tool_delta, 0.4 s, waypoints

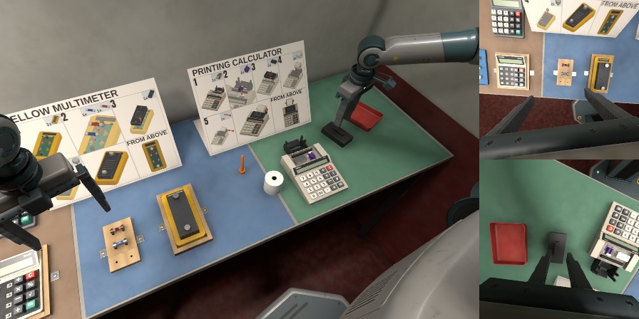R 366 697 702, -1 100 -1, -78 -1 -63, 38. L -335 537 239, 0 100 0, 80 0 60, 128. Base. Camera 792, 1 80 60, 100 -1 0

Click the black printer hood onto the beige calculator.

R499491512501500499500 L500499501 B500500500
